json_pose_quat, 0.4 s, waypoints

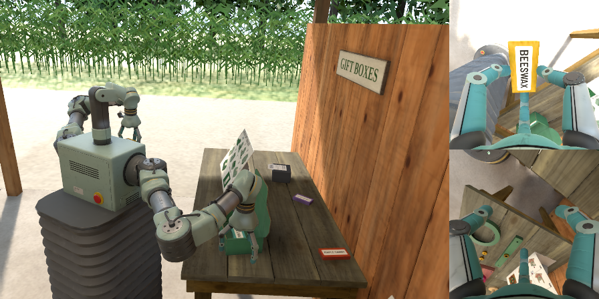R 62 -570 205, 0 0 -100, 50 -87 -1, 113, tips 0 -65 147, 56 32 147, -56 32 147. L 401 220 315, 7 9 -99, 94 34 10, 50, tips 0 32 146, 28 -16 147, -31 -17 146. Base. Camera -776 -919 904, 83 43 -36, 47 -88 5
{"right": {"position": [0.062, -0.570, 0.205], "rotation": [0.002, -0.966, -0.259, 0.002], "gripper": 0.113, "thumb": [0.000, -0.065, 0.147], "index": [0.056, 0.032, 0.147], "middle": [-0.056, 0.032, 0.147]}, "left": {"position": [0.401, 0.220, 0.315], "rotation": [0.004, 0.572, 0.818, 0.059], "gripper": 0.050, "thumb": [0.000, 0.032, 0.146], "index": [0.028, -0.016, 0.147], "middle": [-0.031, -0.017, 0.146]}, "base": [0.000, 0.000, 0.000]}

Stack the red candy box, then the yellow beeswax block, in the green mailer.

{"right": {"position": [0.062, -0.570, 0.206], "rotation": [0.002, -0.966, -0.259, 0.001], "gripper": 0.114, "index": [0.056, 0.033, 0.147], "middle": [-0.055, 0.032, 0.147]}, "left": {"gripper": 0.035, "thumb": [0.000, 0.022, 0.143], "index": [0.018, -0.005, 0.142], "middle": [-0.027, -0.014, 0.145]}, "base": [0.000, -0.052, 0.110]}
